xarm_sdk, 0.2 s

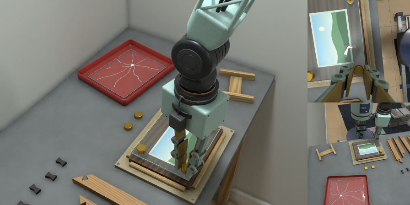R 654 -41 77, 0 0 -100, -97 26 0, 24. Camera 456 507 808, 35 -65 -68, -87 -49 2
arm.set_servo_cartesian([654.4, -41.3, 76.7, 179.9, -0.2, -104.8])
arm.set_gripper_position(116)

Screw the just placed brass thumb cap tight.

arm.set_servo_cartesian([654.2, -41.1, 76.8, 179.9, -0.2, -125.7])
arm.set_gripper_position(0)
